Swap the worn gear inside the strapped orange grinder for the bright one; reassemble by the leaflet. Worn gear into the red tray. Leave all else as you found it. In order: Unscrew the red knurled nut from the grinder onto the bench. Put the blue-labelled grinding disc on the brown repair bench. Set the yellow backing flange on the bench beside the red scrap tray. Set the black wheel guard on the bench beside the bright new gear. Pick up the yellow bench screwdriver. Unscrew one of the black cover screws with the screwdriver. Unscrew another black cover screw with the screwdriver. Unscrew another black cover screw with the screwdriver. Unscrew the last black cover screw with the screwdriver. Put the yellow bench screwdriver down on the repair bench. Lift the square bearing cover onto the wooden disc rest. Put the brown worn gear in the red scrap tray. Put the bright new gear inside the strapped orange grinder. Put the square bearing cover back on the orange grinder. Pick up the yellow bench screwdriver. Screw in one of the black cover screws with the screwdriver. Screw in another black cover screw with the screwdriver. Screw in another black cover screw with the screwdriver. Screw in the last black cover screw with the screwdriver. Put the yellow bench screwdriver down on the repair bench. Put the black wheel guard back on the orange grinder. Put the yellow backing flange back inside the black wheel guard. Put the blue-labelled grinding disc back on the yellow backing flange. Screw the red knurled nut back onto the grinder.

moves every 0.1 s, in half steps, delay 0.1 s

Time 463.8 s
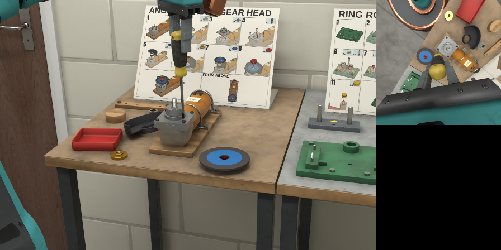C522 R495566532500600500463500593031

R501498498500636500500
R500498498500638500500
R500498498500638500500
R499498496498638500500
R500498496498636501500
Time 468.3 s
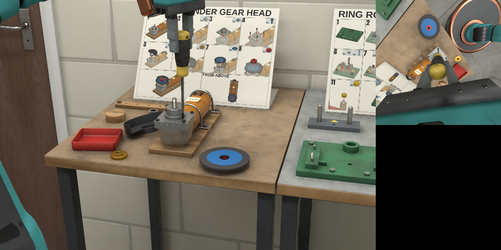C522 R495565532500600500419500441031

R498498499500624500500
R498498499500624500500
R499498498500624500500
R500498498500624498500
R500496498500624498500
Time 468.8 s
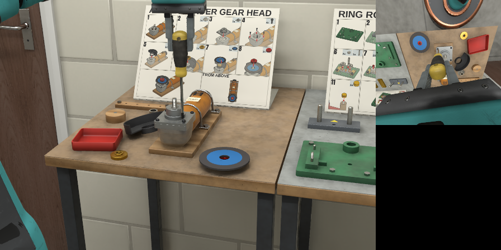C522 R495565532500600500405500531031

R499496498500624500500
R499498498500624500500
R502498499500624500500
R501498498500624500500
R501498498500616500500
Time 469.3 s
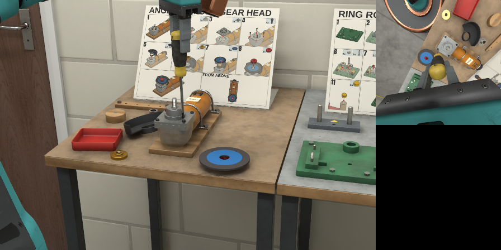C522 R495565532500600500470500595031

R499506497500582500500
R498512498500534500500
R498512498500468500500
R500508498500412500500
R500508498498376500500
